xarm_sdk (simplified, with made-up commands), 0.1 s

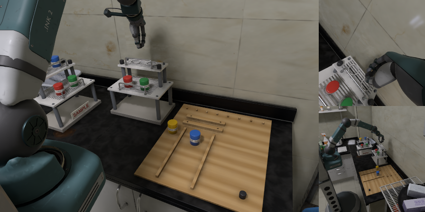R 740 21 321, -1 0 -100, 100 1 -1, 11, tips 16 35 123, 24 62 125, 6 61 125. Base. Camera -147 -313 601, 81 24 -53, 25 -97 -6
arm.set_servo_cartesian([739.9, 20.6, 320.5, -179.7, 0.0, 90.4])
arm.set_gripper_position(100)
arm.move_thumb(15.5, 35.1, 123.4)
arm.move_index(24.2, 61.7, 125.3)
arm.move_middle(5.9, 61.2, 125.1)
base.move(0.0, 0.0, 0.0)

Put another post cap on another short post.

arm.set_servo_cartesian([769.5, 68.6, 326.5, -180.1, -0.3, 94.0])
arm.set_gripper_position(0)
arm.move_thumb(16.6, 48.1, 119.1)
arm.move_index(22.9, 54.8, 123.2)
arm.move_middle(5.7, 55.1, 122.5)
